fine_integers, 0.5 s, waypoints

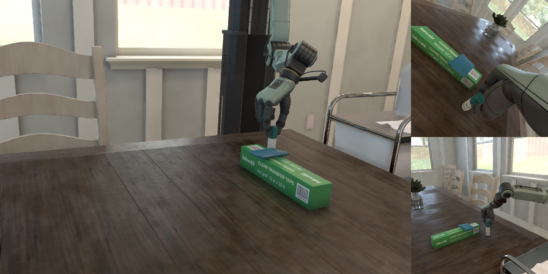R 545 -269 93, 0 0 -100, 19 -98 0, 10, tips 20 33 149, 21 72 150, 8 53 81, -13 49 72. Camera 1585 -943 428, -88 38 -29, 38 92 5
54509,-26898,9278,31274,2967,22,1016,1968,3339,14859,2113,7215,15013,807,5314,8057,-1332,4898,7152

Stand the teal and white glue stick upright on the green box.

60530,-29120,16666,30913,5458,69,0,2151,5150,14383,2395,5515,14409,810,5317,7629,-1332,5003,6831
